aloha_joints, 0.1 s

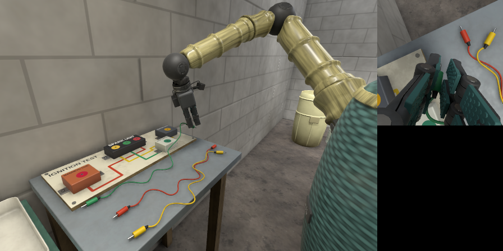R joints 144 38 42 119 -63 -89 22, 598 -253 965, -12 -37 -92, -60 77 -23, 12. Torso joints 475. Camera 315 400 1221, 39 -85 -36, -91 -42 2
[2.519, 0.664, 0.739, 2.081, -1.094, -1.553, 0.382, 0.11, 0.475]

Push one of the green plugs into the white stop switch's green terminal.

[2.574, 0.696, 0.738, 2.113, -1.143, -1.428, 0.564, 0.00, 0.475]
